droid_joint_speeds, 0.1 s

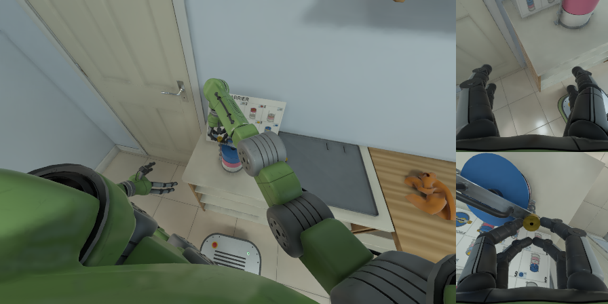R joints -36 54 34 7 39 -116 -34, 577 164 189, 0 0 -100, -32 95 0, 23, tips 18 -20 146, 18 19 146, -18 7 143, -18 -7 143. L joints 73 -60 79 81 89 -121 37, 330 376 133, 69 -24 -68, -44 -89 -12, 126, tips 18 74 147, 18 -74 147, -18 -74 147, -18 74 147. Torso joints 758. Base. Camera 103 18 773, 55 12 -83, 21 -98 0

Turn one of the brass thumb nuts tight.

[-0.06, 0.02, -0.23, 0.32, 0.09, -0.16, -1.59, 0.80, 0.000, 0.000, 0.000, 0.000, 0.000, 0.000, 0.000, 0.000, 0.000, 0.000, 0.000, 0.000, 0.00, 0.01, 0.00, -0.01, 0.00, 0.00, 0.00, 0.00, 0.000, 0.000, 0.000, 0.000, 0.000, 0.000, 0.000, 0.000, 0.000, 0.000, 0.000, 0.000, 0.000, 0.000, 0.000, 0.00]
